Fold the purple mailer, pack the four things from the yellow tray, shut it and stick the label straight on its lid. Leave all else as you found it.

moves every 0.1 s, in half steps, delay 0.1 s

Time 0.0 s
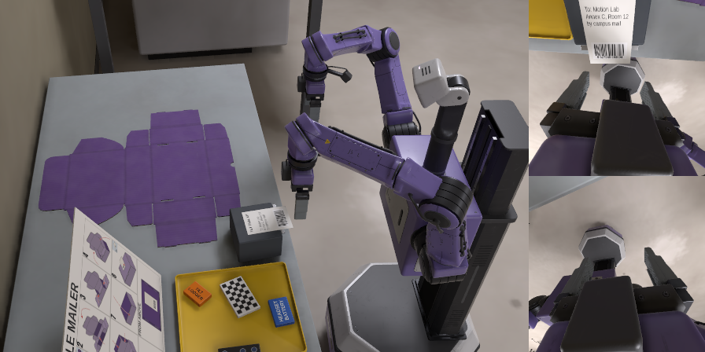C544 R541755591500600500497500600094e598729646 L527756502500600500497500600094e599713462

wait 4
Re498496504 Le500490497
hold
R500502500e496490511 L500502500e501480494
Re496488511 Le500478493
Re495486514 Le500474493
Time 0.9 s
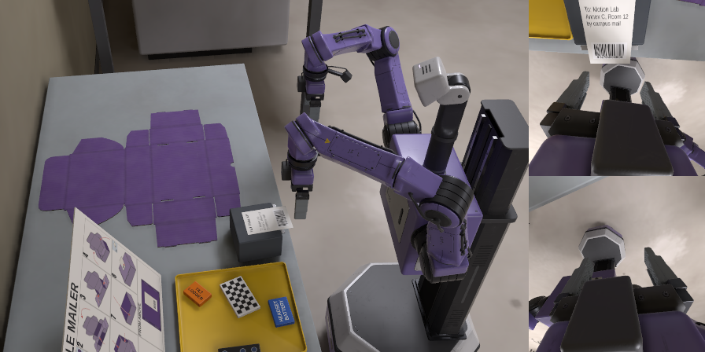C544 R541755591500600500497500600094e598728647 L527756502500600500497500600094e599712461

Re495484514 Le498474491
Re495484514 Le498472491
Re495482514 Le498468491
Re494480515 Le498466491
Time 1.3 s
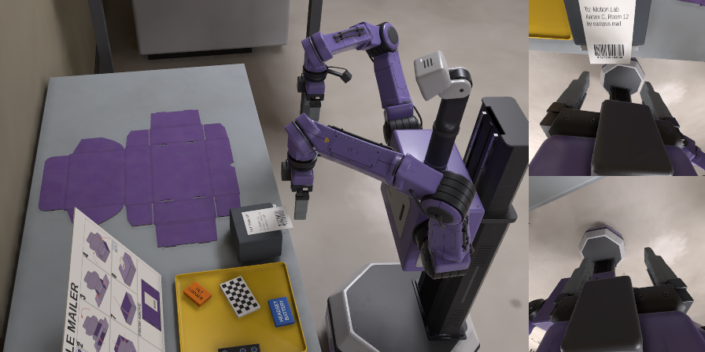C544 R541755591500600500497500600094e597725649 L527756502500600500497500600094e599708460

Re492478516 Le497462492
Re492476516 Le496460491
Re492474516 Le496458491
Re492472516 Le494454492
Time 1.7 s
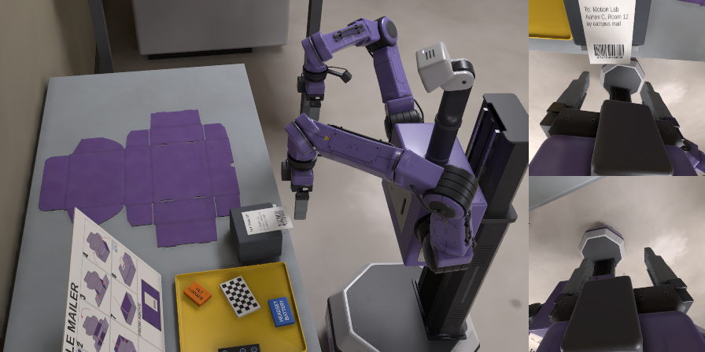C544 R541755591500600500497500600094e596722651 L527757502500600500497500600094e598702459

Re490472517 Le494452492
Re490470517 Le491450492
Re490470517 Le490450493
Re492468516 Le490450493
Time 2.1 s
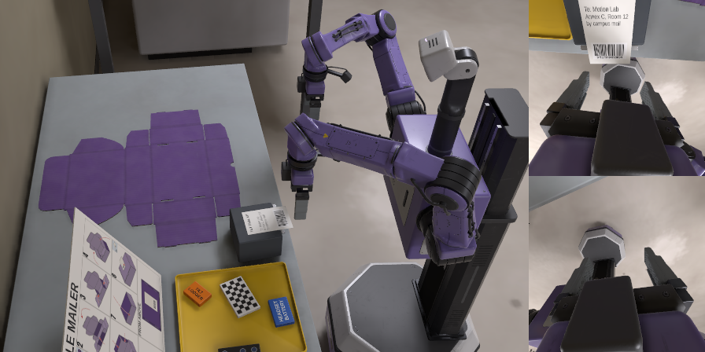C544 R541755591500600500497500600094e594718654 L527756503500600500497500600094e597695458

Re491468514 Le488450494
Re491468514 Le489448496
Re491468514 Le488448497
Re490466513 Le486448498
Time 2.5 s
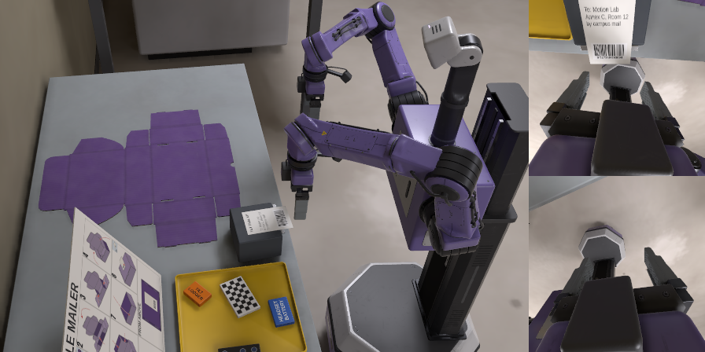C544 R541755591500600500497500600094e593713656 L527757502500600500497500600094e596687457

Re491466512 Le483448498
Re491464512 Le483448498
Re491464512 Le482448499
Re490464510 Le480448500
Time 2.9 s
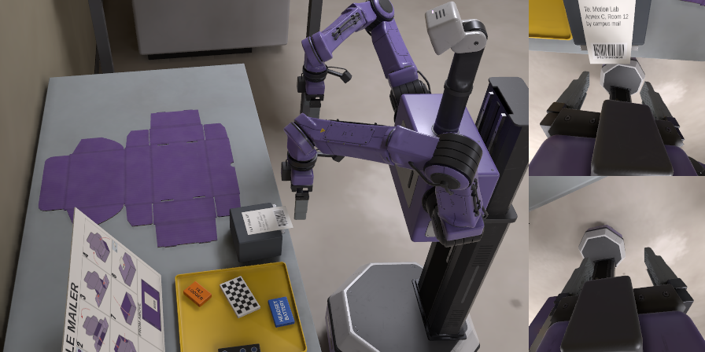C544 R541755591500600500497500600094e591707658 L527757502500600500497500600094e593679456

Re490464510 Le481448502
Re490464510 Le480450503
Re489464508 Le478450504
Re489464508 Le478450504
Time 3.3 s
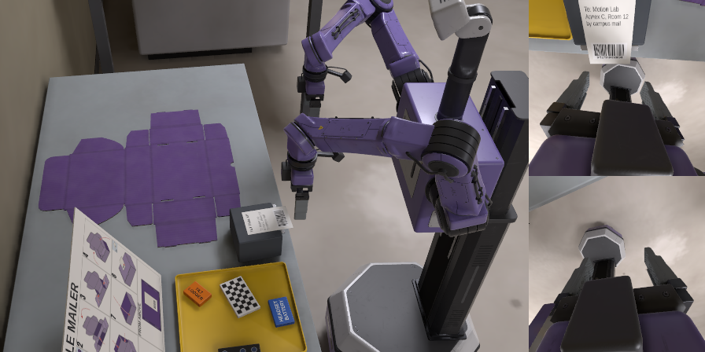C544 R541755591500600500497500600094e590702659 L527757502500600500497500600094e590671457

Re489462506 Le476450505
Re489462506 Le475452506
Re489462506 Le475452506
Re489462506 Le474452509
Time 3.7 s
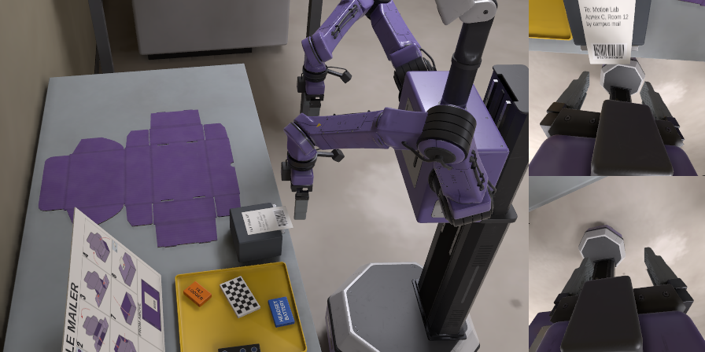C544 R541755591500600500497500600094e588696660 L527757503500600500497500600094e586663458

Re488462504 Le474452509
Re488460504 Le473454510
Re487460502 Le473454510
Re487460502 Le471456512
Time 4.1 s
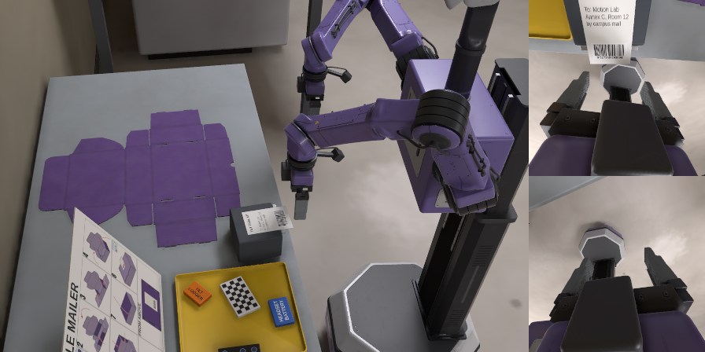C544 R541755591500600500497500600094e586690661 L527757503500600500497500600094e582656459

Re486460501 Le471456512
Re486460501 Le470458513
Re486460501 Le472460513
Re487464500 L500498500e474464512
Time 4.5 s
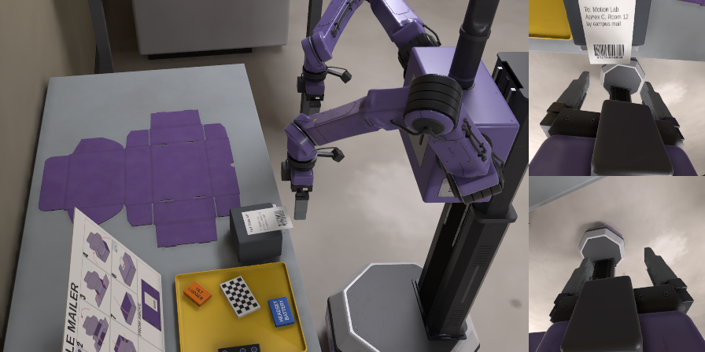C544 R541755591500600500497500600094e584683661 L527757502500600500497500600094e577649461

Re489468498 Le477468512
Re489472498 Le480472510
Re490474497 Le481476512
Re492476499 Le484478509
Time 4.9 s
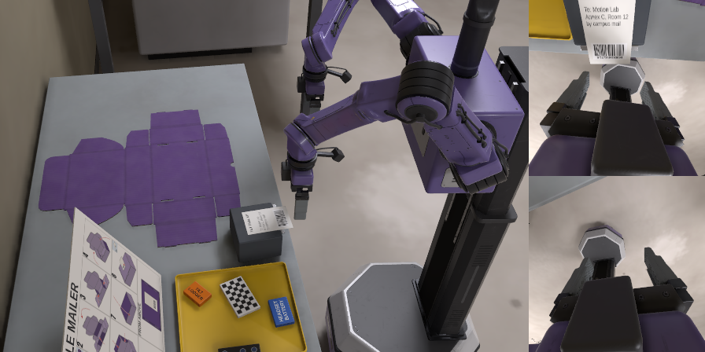C544 R541755591500600500497500600094e582678661 L527757503500600500497500600094e573644463

Re492478499 Le484480509
R500498500e492480499 Le488482507
Re494484499 L500498500e489484506
Le491488504
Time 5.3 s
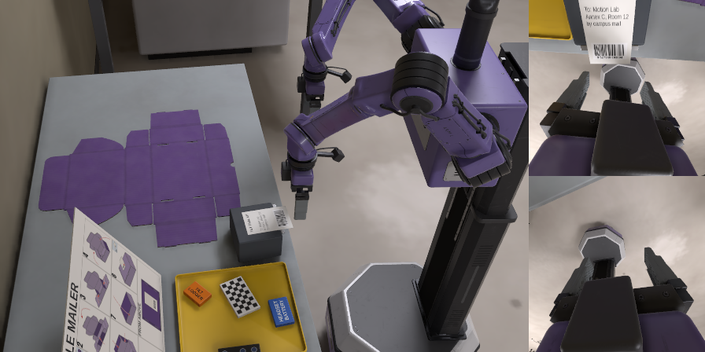C544 R541755591500600500497500600094e580674661 L527757502500600500497500600094e571641464

hold
R500498500e497490500 L500498500e495492504
Le497494502
hold
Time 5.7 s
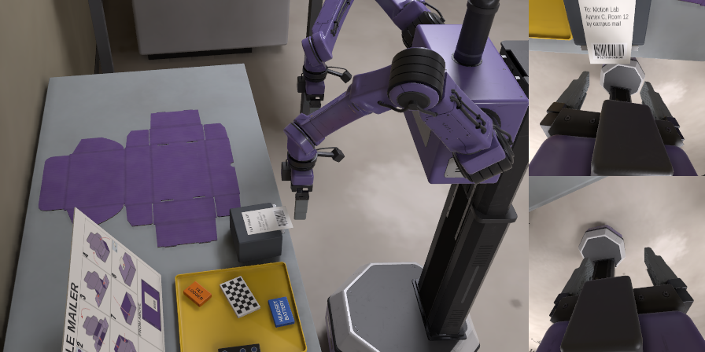C544 R541755591500600500497500600094e579673660 L527757502500600500497500600094e569640465

hold
hold
hold
B500500497
B500500489
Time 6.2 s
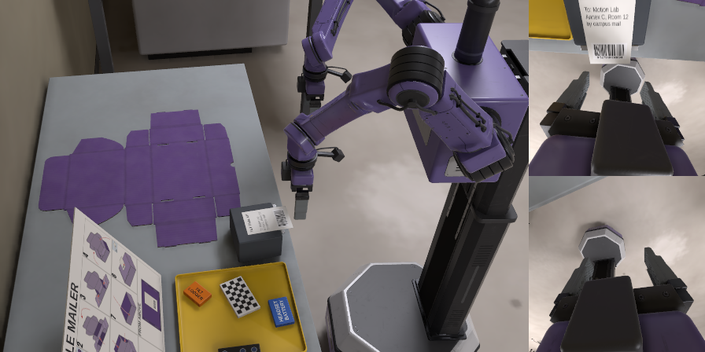C544 R541755591500600500497500600094e579672660 L527756502500600500497500600094e569639465

B500500476
B500500464
R502500503 L501498504 B500500454
B500500445
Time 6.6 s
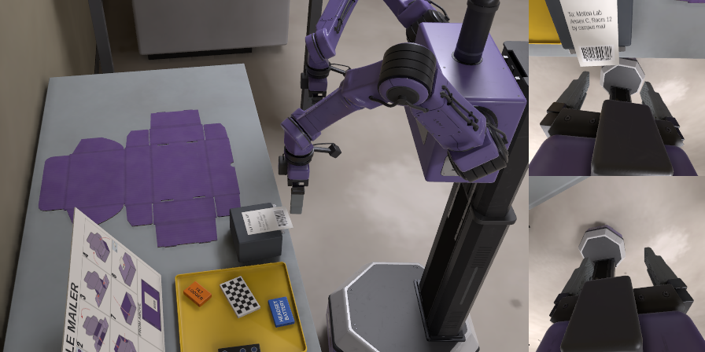C544 R545755596500600500503500600094e587672663 L525756509500600500503500600094e565639469

B500500436
R501498502 B500500430
B500500425
B500500422
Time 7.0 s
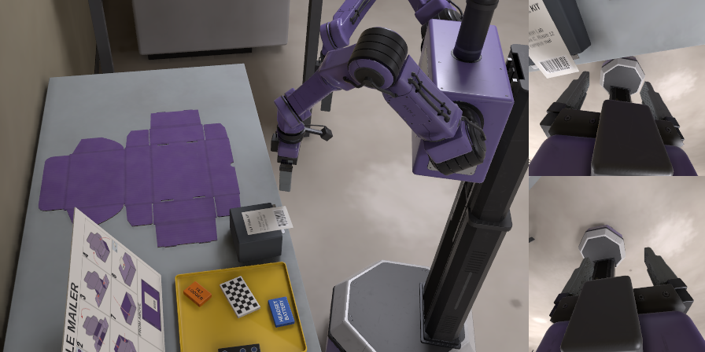C544 R557755612500600500521500598094e611672670 L521756530500600500521500598094e553639483

L501500502 B500500421
B500500421
B500500423
B500500428
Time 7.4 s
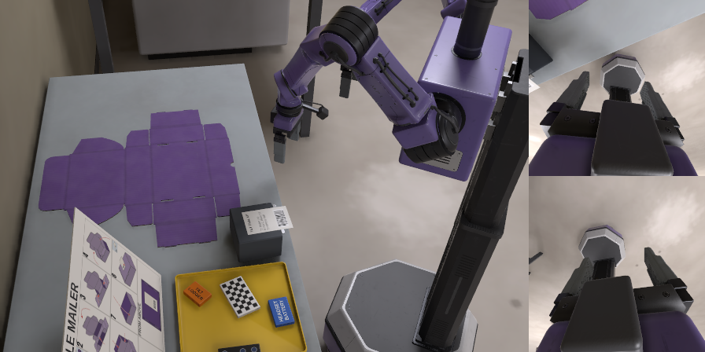C544 R576755628500600500543500590094e642672672 L522756556500600500543500590094e543639503

B500500434
B500500441
B500500450
R499500498 L499500498 B500500460
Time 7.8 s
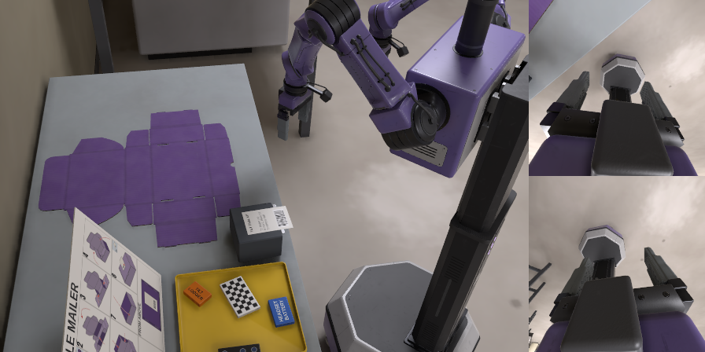C544 R595755637500600500560500580094e668672667 L528756578500600500561500580094e537639522

B500500471
L498500497 B500500483
R496500498 B501500494
B507500500
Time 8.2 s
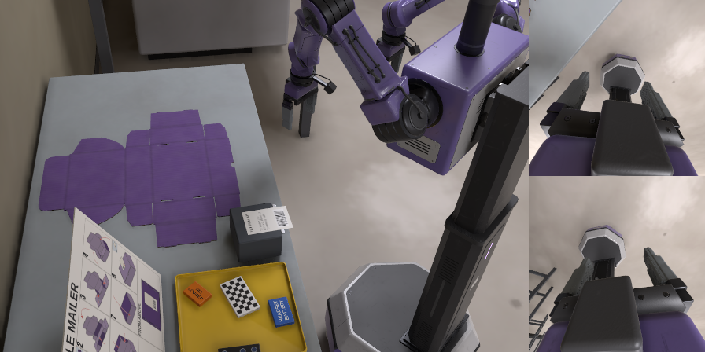C544 R604755640500600500568500574094e680672663 L532756588500600500568500574094e536639531

B517500501
B527500501
L494502505 B537500501
R496502505 B547500501
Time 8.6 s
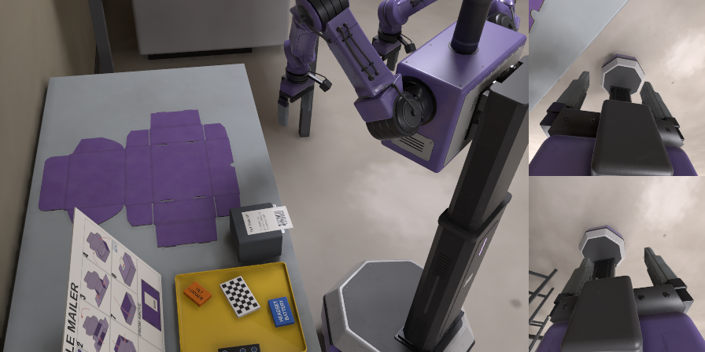C544 R600755644500600500568500574094e675672668 L528756591500600500568500574094e532639535

B554500500
B560500500
B564500501
B568500501
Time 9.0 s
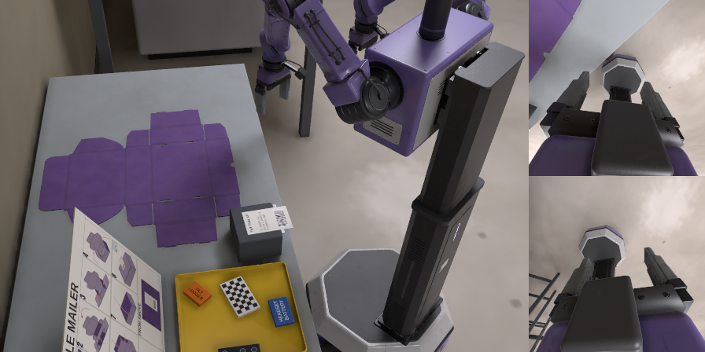C544 R583755659500600500568500574094e658672683 L511756606500600500568500574094e515639550

B569500501
B568500501
B565500501
B561500500
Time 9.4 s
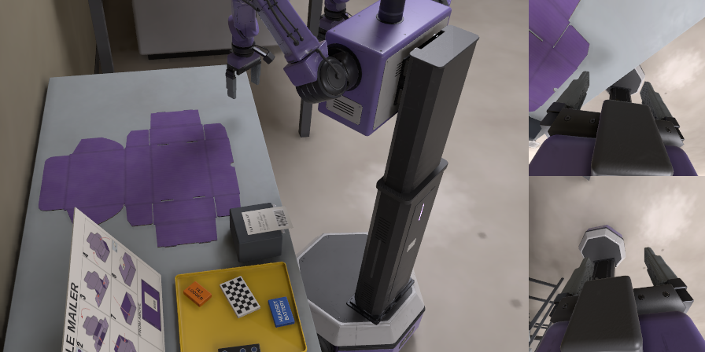C544 R561755679500600500567500574094e637672703 L489756626500600500567500574094e494639570

B556500500
B549500500
B540500500
B530500500
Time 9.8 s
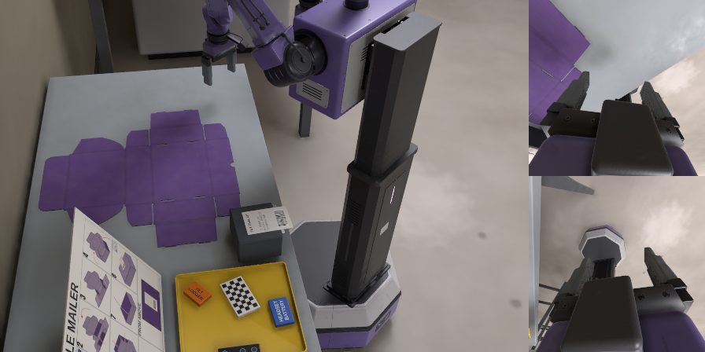C544 R543755696500600500567500574094e619672719 L471756642500600500567500574094e476639586

B520500501
hold
B502500504
B500500511
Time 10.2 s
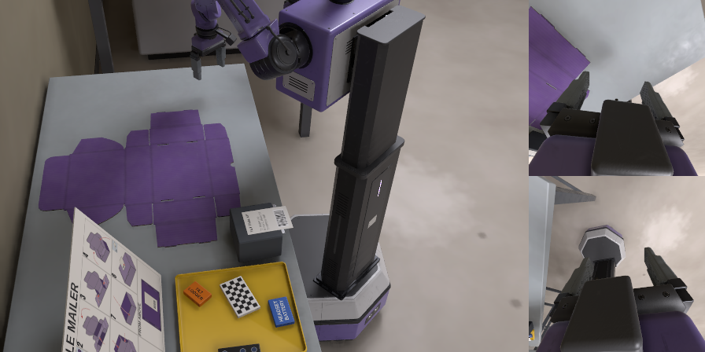C544 R536755702500600500567500574094e611672725 L464757649500600500567500574094e469639592

B500500521
L497502500 B499500531
B500500540
B500500549
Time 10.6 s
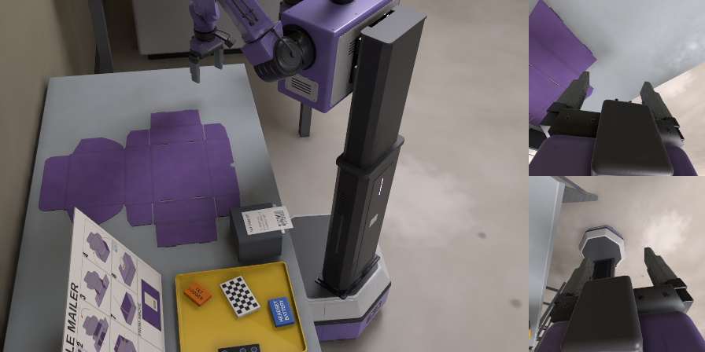C544 R531755700500600500563500578094e605672728 L462756643500600500563500578094e470639587

R499500498 L500500497 B500500556
R499500498 L500500497 B500500563
B500500569
B500500574
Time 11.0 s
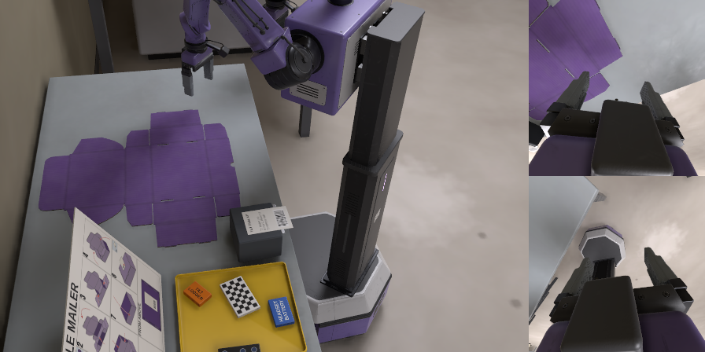C544 R515755693500600500550500587094e583672732 L456756625500600500550500587094e473639571

L499500498 B500500578
R500498497 B500500581
B500500583
B500500583
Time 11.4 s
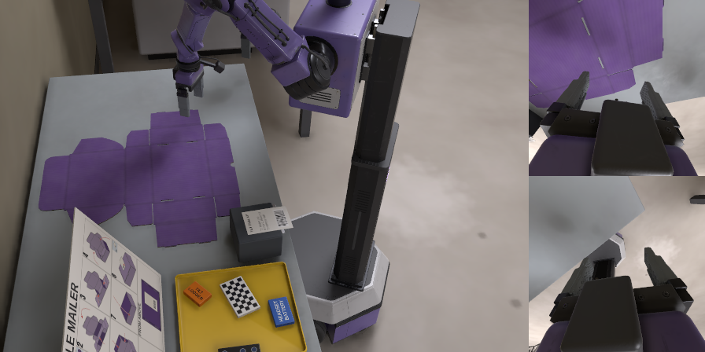C544 R495755679500600500528500596094e553672733 L453756599500600500529500596094e482639551

B500500582
R500500500 B500500579
B500500576
B500500572
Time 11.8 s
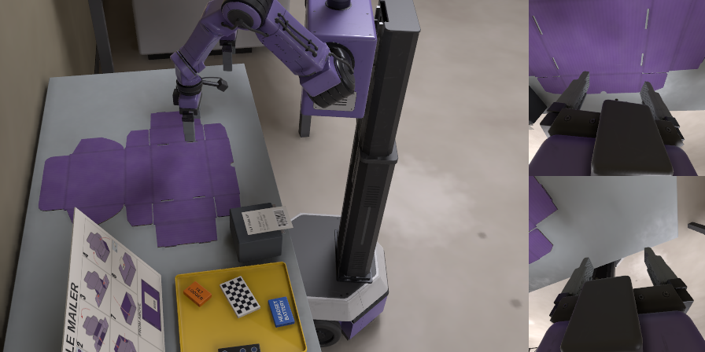C544 R478755659500600500504500600094e521671725 L457756572500600500505500600094e497639532

B500500568
B500500561
B500500553
R501500502 B500500545
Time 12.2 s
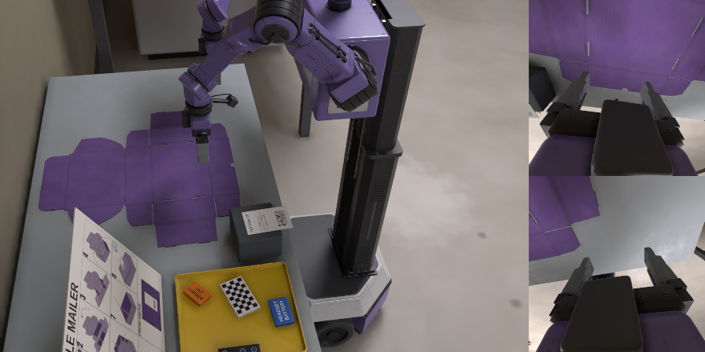C544 R468755640500600500484500599094e496671714 L465756550500600500484500599094e512639519

B500500537
B500500528
B500500518
R501500502 L500500503 B500500508
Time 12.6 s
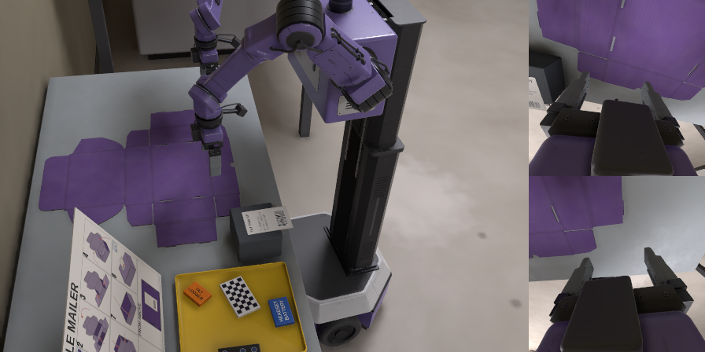C544 R464755629500600500473500596094e484672705 L471756539500600500473500596094e522639514

R500500503
hold
hold
hold
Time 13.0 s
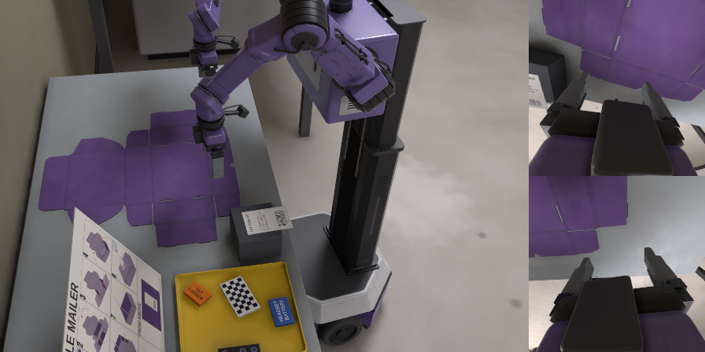C544 R464755627500600500471500596094e483672704 L472756538500600500472500596094e523639513

hold
R460504487503500500481 L467502472499506498481
R419508475503500500462 L430506447497512500462
R385510463e446486428 L401508424496518498500
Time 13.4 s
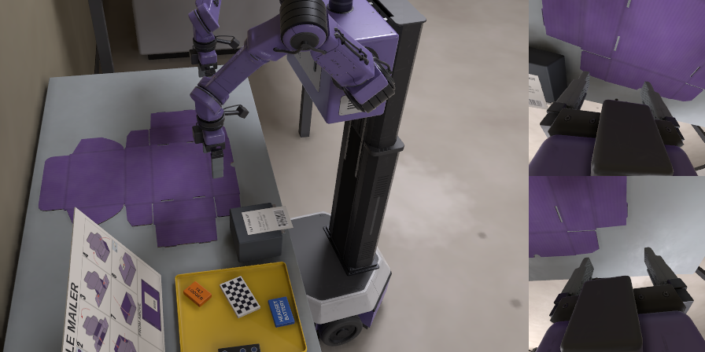C544 R463755627500600500472500596089e482671703 L471756538500600500472500596082e522639513

R369512455504500502478e443494420 L390512413496520498481
R366512455504500502500e443502413 L387510409496520498500
R368510457504500502494e446506411 L389508411494520499493
R368510457504500502500e450516413 L390506413493520500500
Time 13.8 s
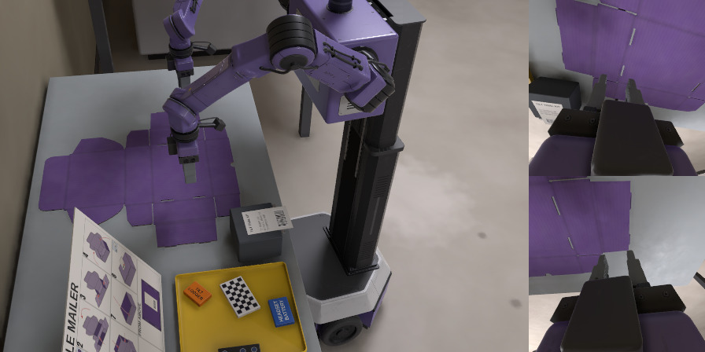C544 R444757621500600503472497596036e474669692 L455758525501600498482502598036e516649507

R368510457504500502500e452524409 L390506413493520500500
R376510458504500502500 L396506418496518501500
R390508463 L405506426496516501500
R416506471502498503500 L427504442497514500500
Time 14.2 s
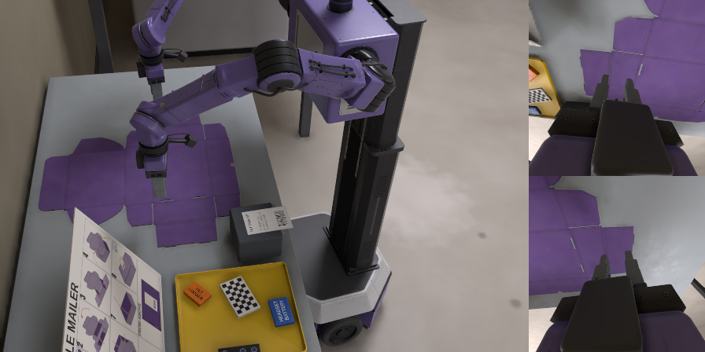C544 R424759615500600506472495596030e466672677 L438759512502600495493505600029e509661505

R441504482 L448502461
R467502490 L472500479498506501500
R484500495
hold
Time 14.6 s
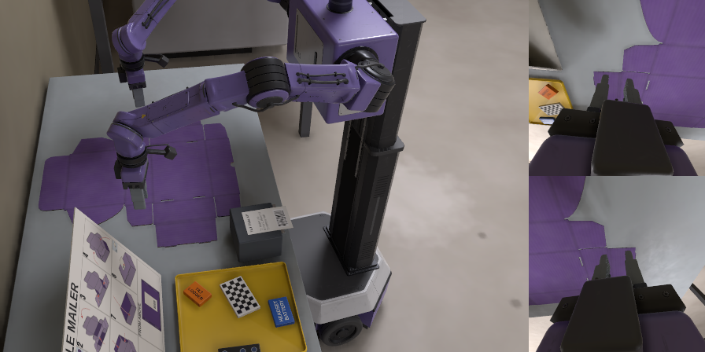C544 R412760611499600507471493595030e462675668 L429760504502600494498506600029e504670506

hold
hold
hold
R497526500500500500490 L499526498498500501490
R495552496500500500480e492532489 L496552495500500500480
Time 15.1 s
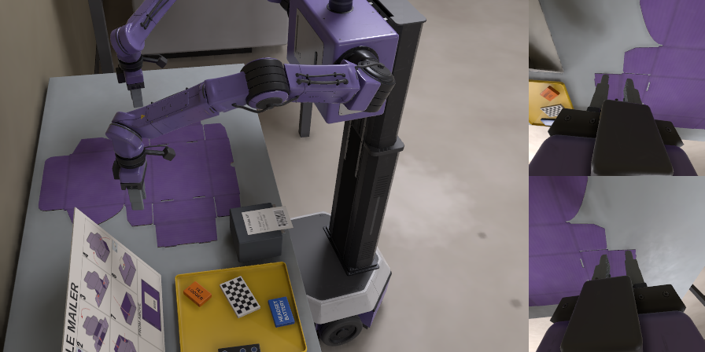C544 R412760611499600507471493595030e462675668 L428759504501600494499506600029e504670506

R494576495e487544480 L495576494
R492584493500500500490e489546478 L494584492500500500491
R494584492e489550478 L495586494
R496580495 L496580495
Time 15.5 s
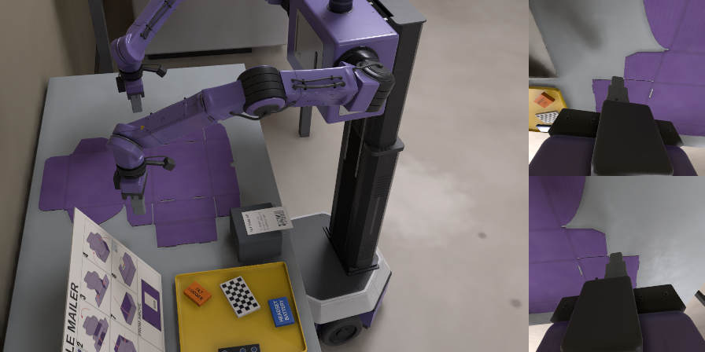C544 R411769610499600507471493595000e461680665 L427769503502600494499506600000e502677507

R499564496 L498564497
R499548498 L499548498
R499536498 L499536498
R500528500 L500528500
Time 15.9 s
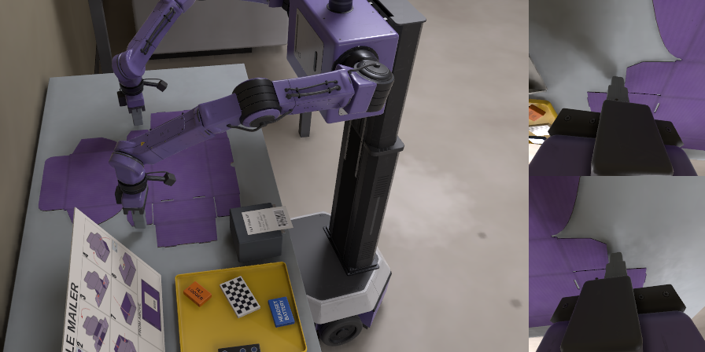C544 R410780609499600507471493596000e460687662 L427780503501600493499507600000e500685508

R500518500 L500518500
R500510500
hold
hold
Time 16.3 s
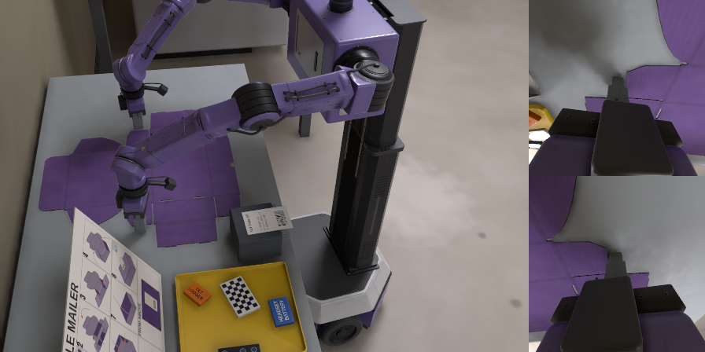C544 R410783609499600506471493596000e459688661 L427783503501600493499507600000e499687509

R500504500 L500502500
R500500500 L500500500
hold
L501500502
R501500494 L499500506
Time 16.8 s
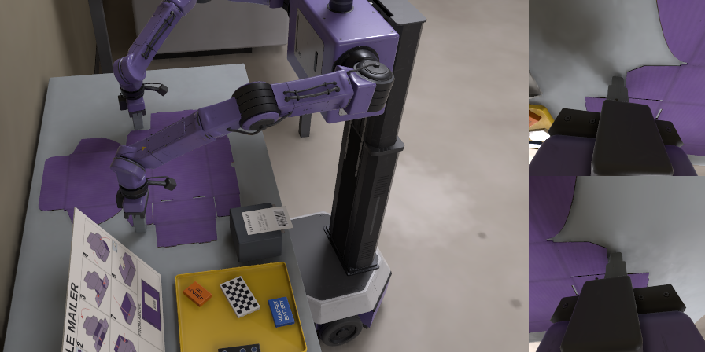C544 R410783609499600506471493596000e459688661 L427783503501600493499507600000e499687509

R503500490 L500500510
R502498486500500503500 L498500514500500503500
R502498486499500506500 L498498514499500506500
R500498490498500511500 L497498510498500511500
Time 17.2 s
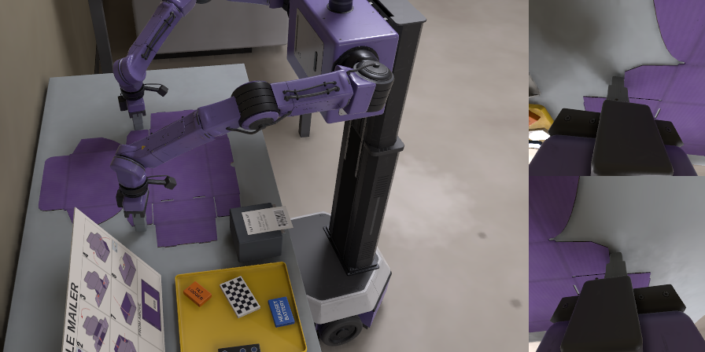C544 R410783608499600507471493596000e459688661 L427783504501600493499507600000e499687509

R501496492496498518500 L499496508499500518500e514462482
R502496493492498526500 L499496508500500527500
R501494494488498534500 L499496508502502536500
R502494493483498540500e510470543 L498494507504502545500
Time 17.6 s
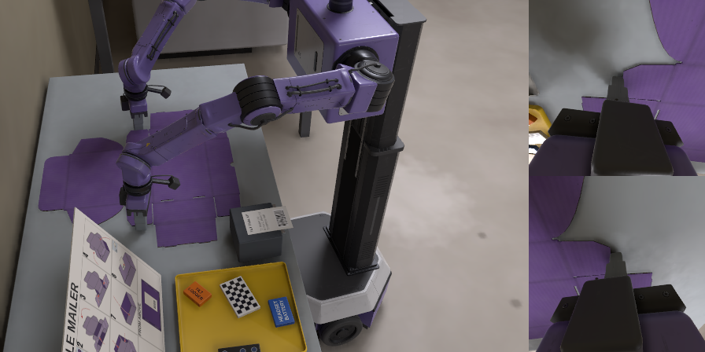C544 R410782608490599506472491595000e460686662 L426783504493599491498508600000e501682507

R501494492480498543500 L499494508505502546500
R504492489480510533500 L500494510509490538500
R507494490479522518500 L501494512514478525500
R506494491479530506500 L500494510517468512500
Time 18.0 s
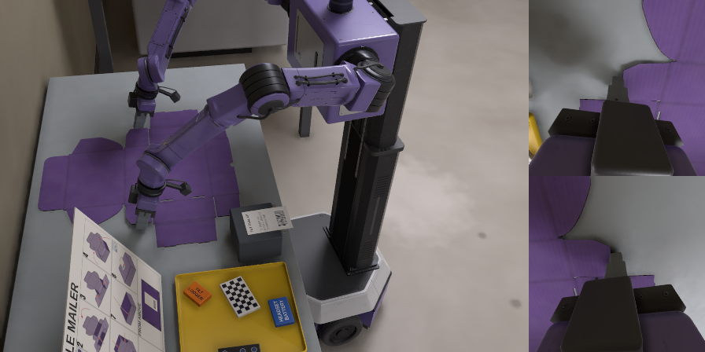C544 R410782608469595498474493596000e461681668 L426782504470595492496507600000e504673505

R504496492482532499500 L499496508518468504500
R501492492481524492500e503504518 L499494508520476497500
R501490492480512483500e504514529 L499492508524488489500
R503484488476502475500 L498486511530498483500
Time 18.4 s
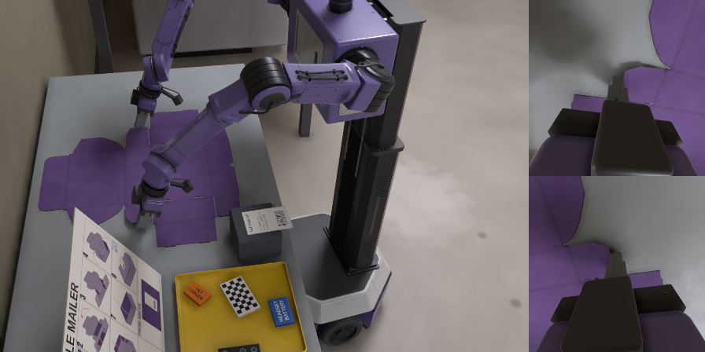C544 R410781607467594495490502599000e462680669 L426781505467594495480498598000e505671505

R504480485474498469500 L498480517534502479500
R506478481471494464500 L497476520539506476500
R504474479470494463500 L498474521542506476500
R505476476469492466500 L498478524540508477500
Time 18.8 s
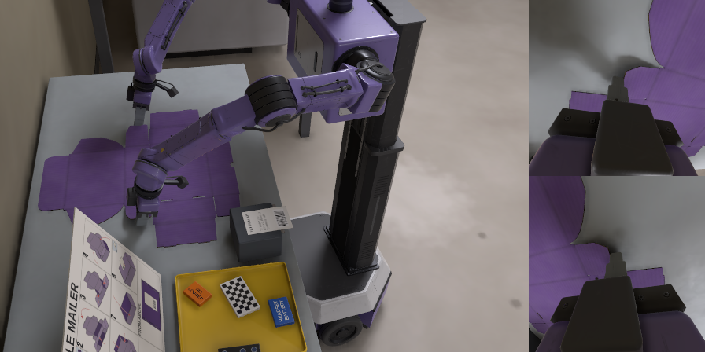C544 R411778606481597484492515599000e462683675 L426778506477597510478485596000e507677497

R505480476473490470500 L498482524536510481500
R503486478476490475500 L497486522531510484500
R505486476479490478500 L497486522528510487500
R504482472485488486500 L496482528520512493500
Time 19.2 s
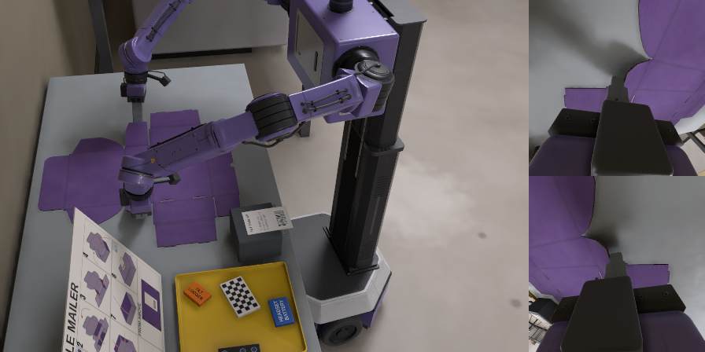C544 R411775603498595470491530595000e463688677 L426775509489595529480470593000e507685495

R505474466490488493500 L494476535510512497500
R506470458494490499500 L492470543506510501500
R508470451e493498478 L492472549
R509478446e493494470 L492476553501504502500
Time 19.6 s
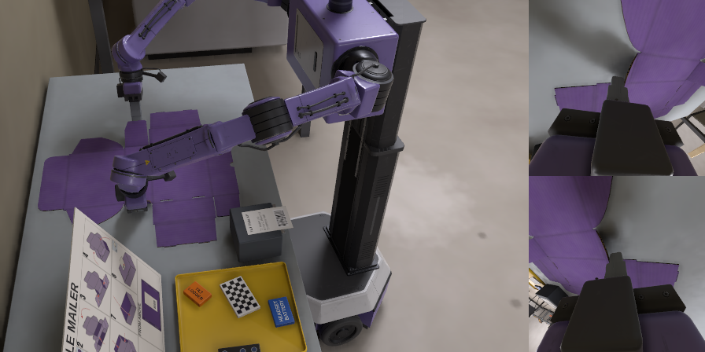C544 R412771599506593463487537592000e462689676 L425772513494593537484463592000e506687497

R510486443e491496464 L491486554
R510494443e490498460 L490496557
R510502443e490506460 L490502557
R508510444 L490510557e488506521
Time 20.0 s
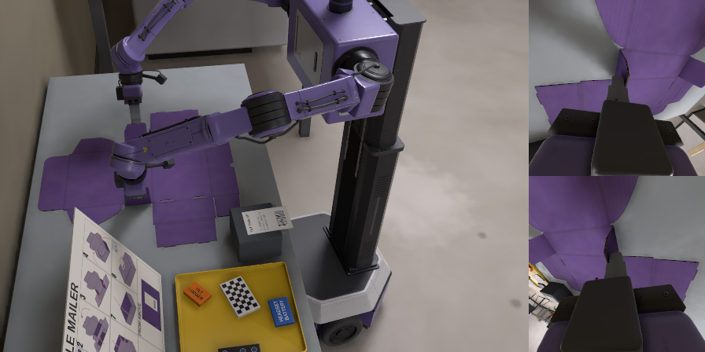C544 R413769590506593463486537592000e461689671 L424769522494593537486463592000e504685499

R509518446 L492518556
R509526448503500500500 L493526550497500500500
R507530452506500501500 L493532548494500499500
R507536460510500503500 L494536539490500497500
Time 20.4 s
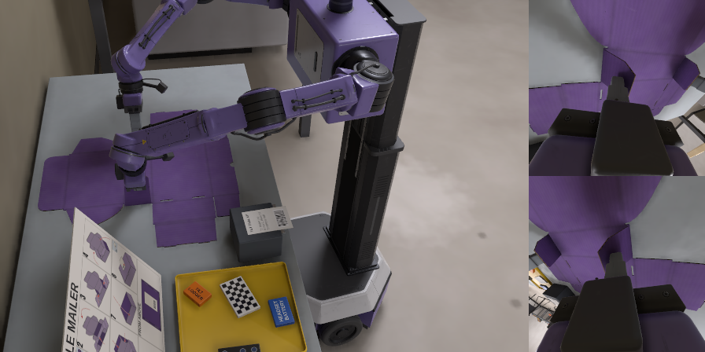C544 R415771582506593463486537592000e460691664 L423771530494593537486463592000e502686503

R506540468511500502500 L495540534489500498500
R504540475512500503500 L496538525489500498500
R504538482511500502500 L497536520489500498500
R503532488510500503500 L500532513489500498500
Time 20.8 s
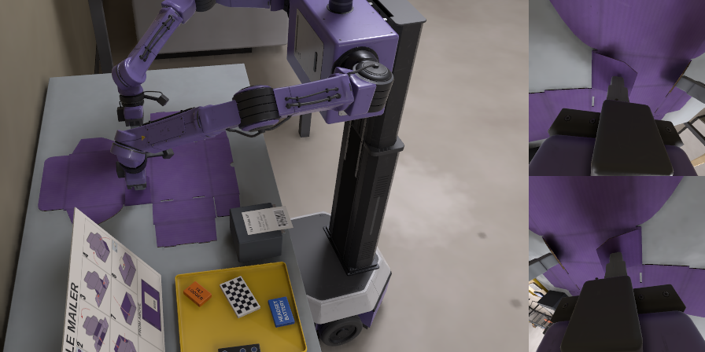C544 R415777576505595469486532594000e459693656 L422777536495595532486468594000e499688508

R501526492507500502500 L499526508
L498518504
R500510497
hold
